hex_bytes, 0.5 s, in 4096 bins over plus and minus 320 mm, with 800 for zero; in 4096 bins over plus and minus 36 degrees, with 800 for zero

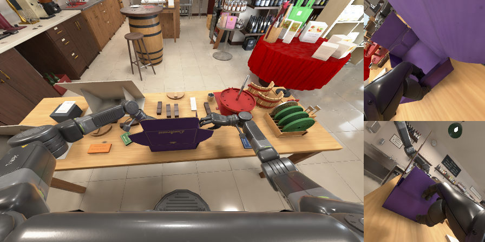R 125 575 407, -72 70 2, -70 -72 3, 47, tips 15 16 125, 24 78 126, 6 78 125, -10 40 66, -21 39 60. L -174 618 389, -12 99 2, -99 -12 8, 3, tips 18 -35 124, 22 -54 124, 8 -53 123, -10 -44 55, -22 -42 51. Base. Head 0 52. Camera 1464, 0 78 62, 100 0 0

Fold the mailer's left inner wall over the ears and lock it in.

8228D88BC7109276EA7E280080080080480C7F9800800800800800800800800800800800800800800800FED800800800800800800800800800800800800800800800800800800800800
